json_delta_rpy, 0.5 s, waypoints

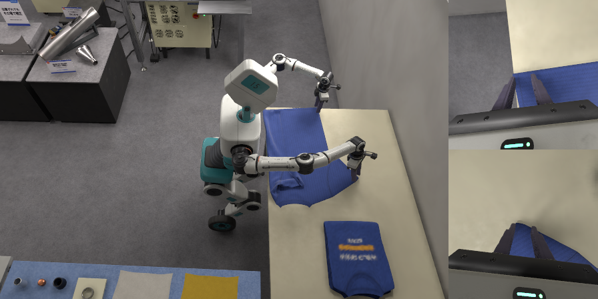R 687 -192 835, 23 -17 -96, -59 -81 0, 40. L 537 309 833, 0 0 -100, 7 -100 0, 41. Base. Camera 23 -1128 2446, -4 56 -83, 100 3 -2

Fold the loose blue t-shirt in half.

{"right": {"position": {"x": 0.2, "y": 1.6, "z": -18.5}, "rotation": {"roll": 0.0, "pitch": -0.2, "yaw": -0.1}}, "left": {"position": {"x": 0.3, "y": 0.4, "z": -19.1}, "rotation": {"roll": 0.1, "pitch": 0.0, "yaw": 0.0}}}
